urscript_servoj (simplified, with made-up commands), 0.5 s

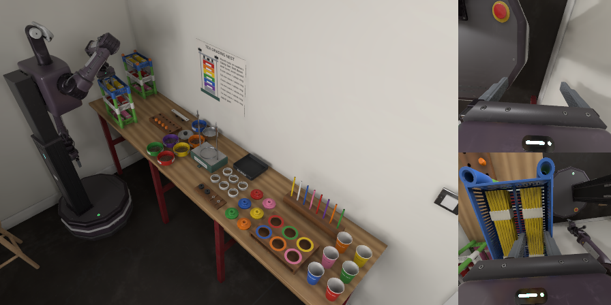R joints 131 14 -113 116 -62 30 112, 374 -9 1055, 1 0 -100, -98 19 -1, 38. L joints 8 21 -119 30 3 -8 117, 74 294 393, 0 0 -100, 0 100 0, 110. Torso joints 745. Base. Camera -569 -1814 2101, 58 48 -66, 63 -78 0
right: servoj([2.2934, 0.2485, -1.9691, 2.0244, -1.0766, 0.5321, 1.9613])
right: rq_move(167)
left: servoj([0.1399, 0.3647, -2.0779, 0.5323, 0.0510, -0.1463, 2.0353])
left: rq_move(0)
set_torso([0.745])
set_base([0.000, 0.000, 0.0000])

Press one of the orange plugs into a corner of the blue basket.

right: servoj([2.3252, 0.2619, -1.9441, 2.0173, -1.1032, 0.5779, 1.9477])
set_base([0.000, 0.000, 0.0004])
